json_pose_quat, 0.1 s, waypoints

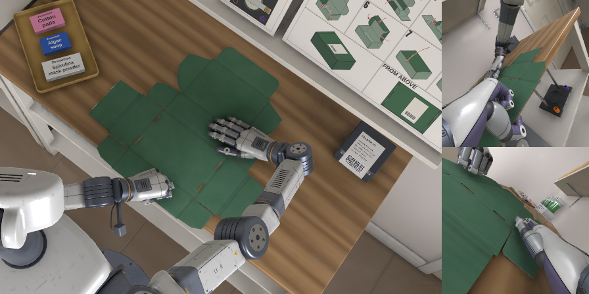R 604 -115 813, -4 36 -93, -12 92 37, 30, tips 55 104 74, 27 143 97, 4 154 102, -18 145 98, -40 123 86. L 367 -42 847, 25 -18 -95, -78 55 -31, 3, tips 17 -24 106, 21 -40 65, 6 -44 74, -10 -40 66, -21 -39 60. Base. Camera 64 -320 2385, 31 15 -94, 60 -80 7
{"right": {"position": [0.604, -0.115, 0.813], "rotation": [0.008, 0.064, -0.980, -0.186], "gripper": 0.030, "thumb": [0.055, 0.104, 0.074], "index": [0.027, 0.143, 0.097], "middle": [0.004, 0.154, 0.102], "ring": [-0.018, 0.145, 0.098], "little": [-0.040, 0.123, 0.086]}, "left": {"position": [0.367, -0.042, 0.847], "rotation": [0.071, -0.456, 0.876, -0.140], "gripper": 0.003, "thumb": [0.017, -0.024, 0.106], "index": [0.021, -0.040, 0.065], "middle": [0.006, -0.044, 0.074], "ring": [-0.010, -0.040, 0.066], "little": [-0.021, -0.039, 0.060]}, "base": [0.000, 0.000, 0.000]}

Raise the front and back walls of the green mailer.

{"right": {"position": [0.605, -0.117, 0.808], "rotation": [0.008, 0.062, -0.983, -0.171], "gripper": 0.015, "thumb": [0.055, 0.104, 0.075], "index": [0.027, 0.141, 0.099], "middle": [0.004, 0.147, 0.108], "ring": [-0.019, 0.143, 0.100], "little": [-0.040, 0.124, 0.085]}, "left": {"position": [0.371, -0.042, 0.866], "rotation": [0.073, -0.454, 0.877, -0.141], "gripper": 0.004, "thumb": [0.017, -0.024, 0.107], "index": [0.021, -0.042, 0.063]}}
